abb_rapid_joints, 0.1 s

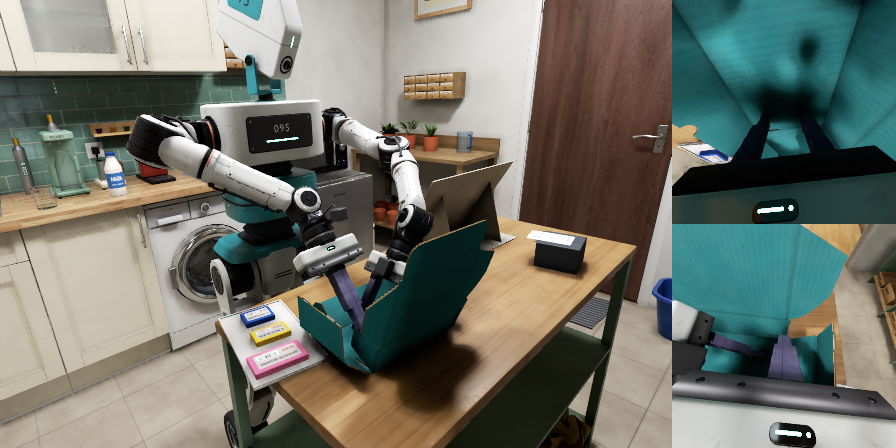R joints 98 27 -122 93 -129 48 90, 631 -128 89, 63 5 -78, 0 -100 -6, 0. L joints 79 2 -108 41 -51 51 113, 583 -71 19, 1 -55 -83, 100 1 1, 56. Torso joints 398. Base. Camera 1119 -525 504, -77 55 -32, 59 80 -4
T_ROB_R: MoveAbsJ [97.6,26.9,-121.9,92.6,-128.5,48.1,90.0], vmax, fine, tool0;
T_ROB_R: g_MoveTo 0.0;
T_ROB_L: MoveAbsJ [78.6,2.1,-108.0,40.6,-50.5,51.2,113.2], vmax, fine, tool0;
T_ROB_L: g_MoveTo 55.5;
Set_torso [397.8];
Set_base [0.0,0.0,0.0];

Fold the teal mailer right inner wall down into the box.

T_ROB_R: MoveAbsJ [96.3,26.4,-123.7,92.3,-129.0,46.8,91.1], vmax, fine, tool0;
T_ROB_L: MoveAbsJ [79.0,2.9,-108.5,42.2,-50.9,51.3,113.6], vmax, fine, tool0;
T_ROB_L: g_MoveTo 55.8;
Set_torso [396.4];
